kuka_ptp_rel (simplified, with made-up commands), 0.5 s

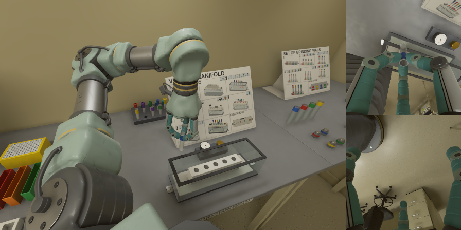R joints 163 66 -128 102 -122 152 -129, 332 -430 334, 0 0 -100, 14 -99 0, 142, tips 0 -84 145, 73 42 146, -72 42 146. L joints 120 70 -93 134 -111 126 52, 313 318 187, 0 1 -100, 86 51 1, 10, tips 0 14 146, 11 -6 146, -11 -6 146. Torso joints 311. Base. Head 51 36. Camera 78 68 511, 50 63 -59, 78 -62 0

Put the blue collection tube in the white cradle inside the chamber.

R: PTP_REL {A1 0.27, A2 -0.01, A3 -0.09, A4 0.09, A5 -0.03, A6 0.18, A7 -0.07}
L: PTP_REL {A1 -6.54, A2 -7.80, A3 0.81, A4 3.86, A5 0.43, A6 -9.05, A7 18.68}
L: GRIP(0.0)
L: SET_index({index_x -1.2, index_y -0.3, index_z 0.8})
